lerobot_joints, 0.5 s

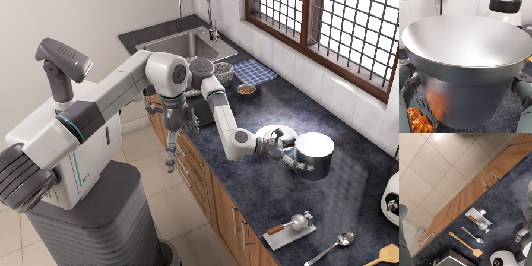R joints 148 25 -97 99 133 -97 -18, 492 -48 364, 0 0 -100, -4 100 0, 126, tips 0 -83 140, 12 83 141, -12 83 141. L joints 96 47 -108 101 -1 -66 -163, 791 255 130, 94 23 -26, 24 -97 1, 108, tips 0 63 147, 12 -62 148, -12 -61 148. Torso joints 189. Camera 867 -697 995, -35 71 -62, 93 35 -12
{"right_j1.pos": 147.6, "right_j2.pos": 25.3, "right_j3.pos": -96.8, "right_j4.pos": 99.1, "right_j5.pos": 133.2, "right_j6.pos": -97.0, "right_j7.pos": -18.3, "right_grip.pos": 100, "right_thumb_x.pos": 0.0, "right_thumb_y.pos": -83.0, "right_thumb_z.pos": 140.1, "right_index_x.pos": 11.5, "right_index_y.pos": 82.5, "right_index_z.pos": 141.0, "right_middle_x.pos": -11.5, "right_middle_y.pos": 82.5, "right_middle_z.pos": 141.0, "left_j1.pos": 95.8, "left_j2.pos": 46.8, "left_j3.pos": -108.1, "left_j4.pos": 100.7, "left_j5.pos": -0.7, "left_j6.pos": -66.2, "left_j7.pos": -163.0, "left_grip.pos": 85, "left_thumb_x.pos": 0.0, "left_thumb_y.pos": 63.2, "left_thumb_z.pos": 147.0, "left_index_x.pos": 11.5, "left_index_y.pos": -62.0, "left_index_z.pos": 147.7, "left_middle_x.pos": -11.5, "left_middle_y.pos": -61.1, "left_middle_z.pos": 148.0, "t1.pos": 188.9}

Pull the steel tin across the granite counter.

{"right_j1.pos": 140.6, "right_j2.pos": 8.5, "right_j3.pos": -96.9, "right_j4.pos": 86.5, "right_j5.pos": 128.7, "right_j6.pos": -92.1, "right_j7.pos": -25.3, "right_grip.pos": 100, "right_thumb_x.pos": 0.0, "right_thumb_y.pos": -82.7, "right_thumb_z.pos": 141.3, "right_index_x.pos": 11.5, "right_index_y.pos": 81.3, "right_index_z.pos": 142.4, "right_middle_x.pos": -11.5, "right_middle_y.pos": 81.3, "right_middle_z.pos": 142.4, "left_j1.pos": 93.4, "left_j2.pos": 49.0, "left_j3.pos": -109.5, "left_j4.pos": 120.0, "left_j5.pos": -3.4, "left_j6.pos": -87.6, "left_j7.pos": -161.0, "left_grip.pos": 74, "left_thumb_x.pos": 0.0, "left_thumb_y.pos": 21.8, "left_thumb_z.pos": 145.8, "left_index_x.pos": 11.5, "left_index_y.pos": -29.1, "left_index_z.pos": 148.4, "left_middle_x.pos": -11.5, "left_middle_y.pos": -29.3, "left_middle_z.pos": 148.8, "t1.pos": 188.2}
